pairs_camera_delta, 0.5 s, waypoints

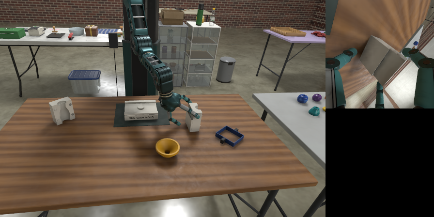R 122 27 987, 72 51 47, 67 -67 -31, 119, tips 0 -68 153, 59 34 153, -59 34 153. Base. Camera 623, 5 -84 -54

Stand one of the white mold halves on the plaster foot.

position x=+0 y=+0 z=+0 grip=-52 thumb thumb_x=+0 thumb_y=+30 thumb_z=+3 index index_x=-24 index_y=-14 index_z=+0 middle middle_x=+25 middle_y=-14 middle_z=+0
